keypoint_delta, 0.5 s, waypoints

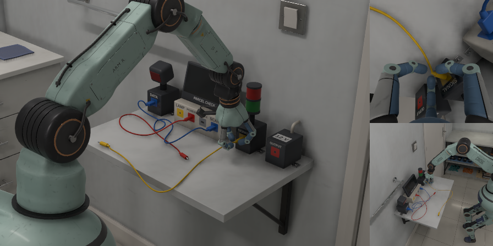R 159 846 1636, 15 97 17, 63 -22 74, 19, tips 0 -18 133, 15 9 133, -16 9 133. Base. Camera 1666, 0 43 90, 100 -1 0

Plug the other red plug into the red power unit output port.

R480470481497500497502499504t500500500i500500500m500500500
